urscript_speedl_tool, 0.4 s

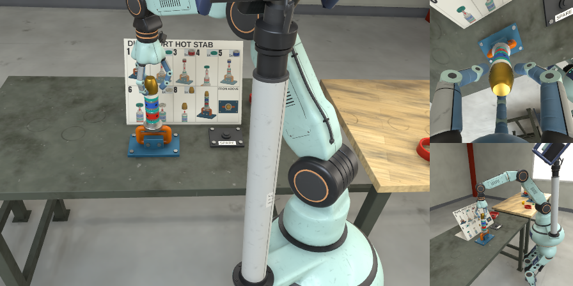R -158 605 964, 0 100 0, 64 -1 -77, 49, tips 0 -33 147, 29 17 146, -28 17 147. Base. Camera 849, 4 65 76, 100 -6 0

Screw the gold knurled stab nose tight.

speedl(in_tool([0.000, 0.000, 0.001, 0.00, 0.00, 0.02]), a=5)
rq_move(179)
set_thumb([0.000, 0.015, -0.002])
set_index([-0.011, -0.005, -0.001])
set_middle([0.011, -0.007, 0.001])
set_base([0.000, 0.000, 0.000])
